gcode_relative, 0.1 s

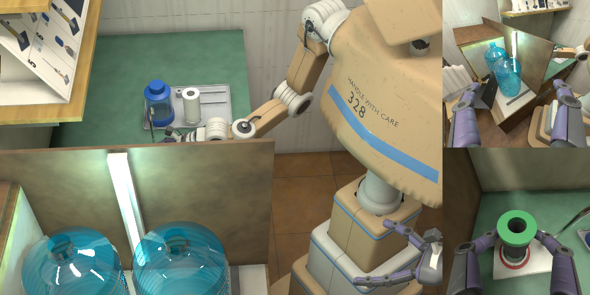R 469 -472 155, 64 -54 -55, -64 -77 0, 51, tips 0 -34 146, 0 34 146. L 337 250 477, 38 -83 -41, -91 -42 1, 126, tips 0 75 146, 0 -74 147. Base. Camera 897 595 1463, -35 -56 -75, -83 56 -3

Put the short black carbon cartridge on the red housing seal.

T1 G91 G1 X0.1 Y0.3 Z-5.5 A0.0 B0.0 C0.0 S36.1
